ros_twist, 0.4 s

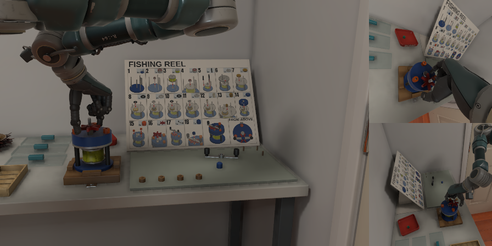R 478 -210 137, 0 1 -100, 82 -57 0, 41, tips 15 8 125, 15 84 125, 7 44 74, -10 40 66, -21 39 59. Base. Camera -369 -321 361, 96 -14 -26, -14 -99 1

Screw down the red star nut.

twist: {linear: {x: 0.000, y: 0.000, z: 0.000}, angular: {x: 0.00, y: 0.00, z: 0.00}}
gripper: {position: 0.031}
thumb: {thumb_x: 0.000, thumb_y: 0.008, thumb_z: 0.000}
index: {index_x: 0.000, index_y: -0.015, index_z: 0.000}
middle: {middle_x: 0.000, middle_y: 0.000, middle_z: 0.000}
ring: {ring_x: 0.000, ring_y: 0.000, ring_z: 0.000}
little: {little_x: 0.000, little_y: 0.000, little_z: 0.000}
cmd_vel: {linear: {x: 0.000, y: 0.000}, angular: {z: 0.000}}
